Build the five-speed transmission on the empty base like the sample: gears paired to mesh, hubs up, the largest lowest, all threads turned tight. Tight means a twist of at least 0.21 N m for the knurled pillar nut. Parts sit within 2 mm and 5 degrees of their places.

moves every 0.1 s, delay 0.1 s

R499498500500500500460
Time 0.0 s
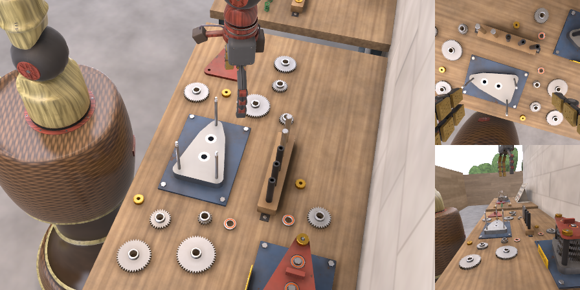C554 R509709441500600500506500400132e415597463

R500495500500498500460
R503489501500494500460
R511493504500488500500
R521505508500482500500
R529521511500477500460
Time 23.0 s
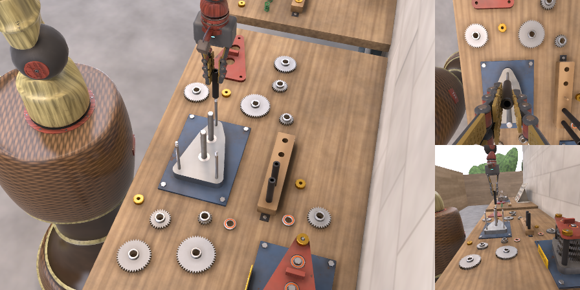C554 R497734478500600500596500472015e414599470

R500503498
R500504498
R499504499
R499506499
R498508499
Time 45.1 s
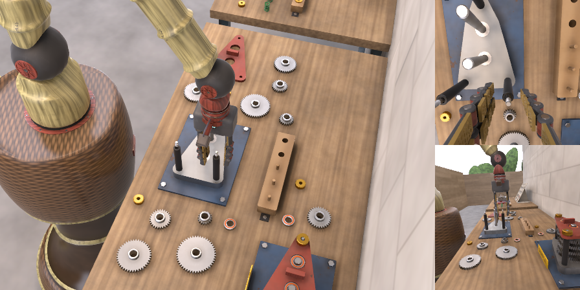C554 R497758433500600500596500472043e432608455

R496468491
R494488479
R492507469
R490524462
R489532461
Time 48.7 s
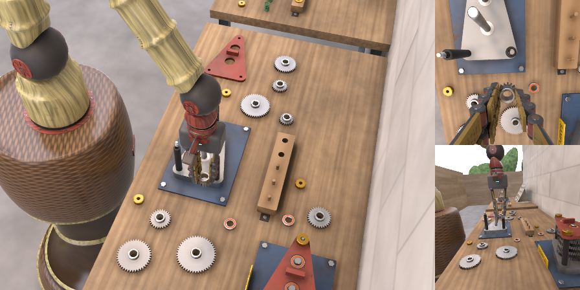C554 R490752419500600499596500472025e426606452

R502470549
R502475552
R503480554
R503484554
R502494552
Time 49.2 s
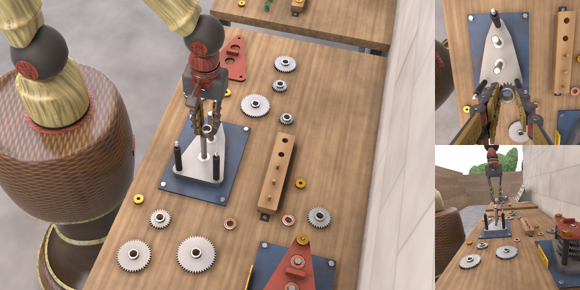C554 R492738444500600499596500472025e414600463

R502504548
R502517535
R501525521
R500524509
R499516502
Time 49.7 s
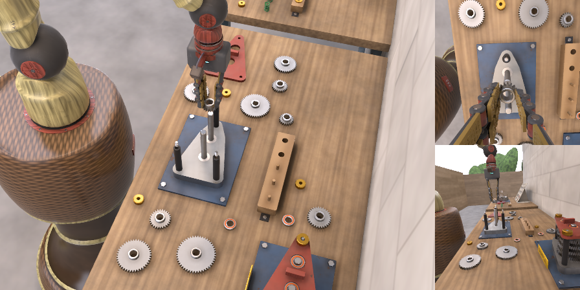C554 R493742465500600499596500472025e417601467

R499507500
R498501499
hold
hold
hold
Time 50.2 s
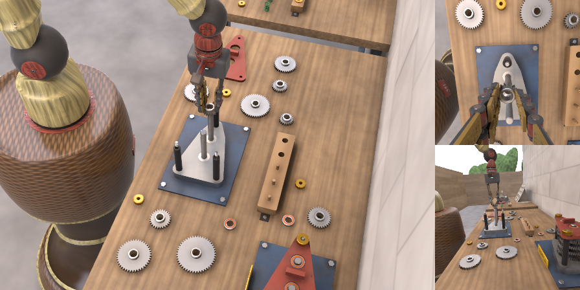C554 R493747466500600500596500472025e420603467

hold
R500499499
hold
hold
hold
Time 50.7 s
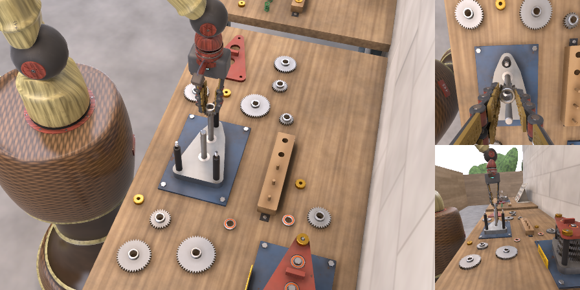C554 R493747466500600500596500472025e420603467

R499500498
R499502498
R499504499
R499505499
R499506499
R499508499
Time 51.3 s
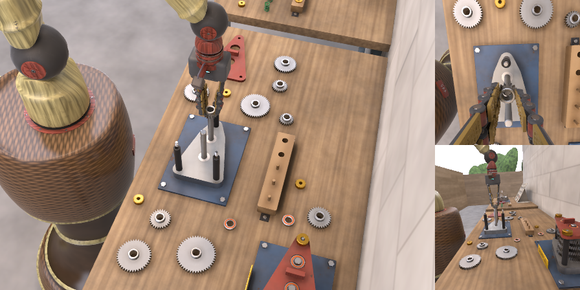C554 R493750466500600500596500472025e422603467

R499516499
R498526499
R498537499
R499544500
R499541500500500499500
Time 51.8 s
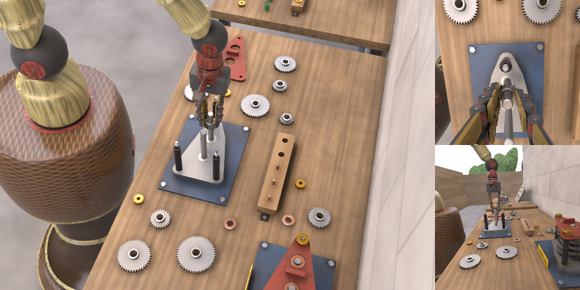C554 R493763466499600500596501472025e431608467

R499532499
R498519499
R498510499
R499504499
hold
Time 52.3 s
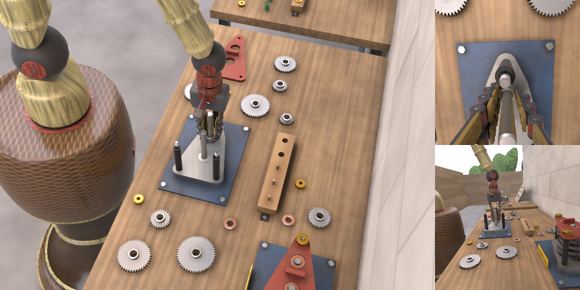C554 R493776466500600500596500472025e442615467

hold
R499499499500500500519
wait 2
R499498499
hold
R500496499
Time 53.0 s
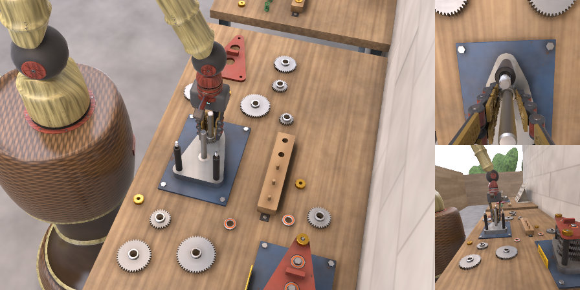C554 R493777466500600500596500472031e443615467

R499490499
R499481499
R499467500
R499455500
R499447500
